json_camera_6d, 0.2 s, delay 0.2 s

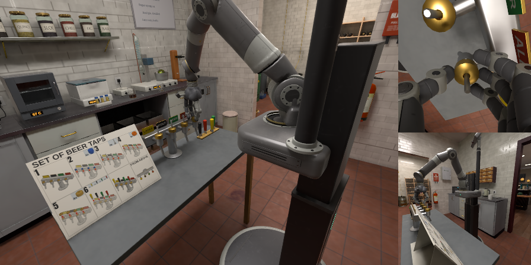R -26 -97 1108, 5 90 42, -41 -37 84, 35, tips 0 -27 175, 30 21 176, 0 31 179, -30 21 176. Base. Camera 1392, -6 -91 -42
{"arm": {"position": [-0.026, -0.097, 1.108], "rotation": [-0.912, 0.217, -0.349, -0.408, -0.368, 0.836], "gripper": 0.035, "thumb": [0.000, -0.027, 0.175], "index": [0.030, 0.021, 0.176], "middle": [0.000, 0.031, 0.179], "ring": [-0.030, 0.021, 0.176]}, "base": [0.000, 0.000, 0.000]}

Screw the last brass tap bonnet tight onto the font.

{"arm": {"position": [-0.027, -0.096, 1.108], "rotation": [-0.901, -0.133, 0.413, 0.430, -0.403, 0.808], "gripper": 0.020, "thumb": [0.000, -0.021, 0.173], "index": [0.030, 0.021, 0.176], "middle": [0.000, 0.018, 0.175], "ring": [-0.030, 0.020, 0.176]}, "base": [0.000, 0.000, 0.000]}
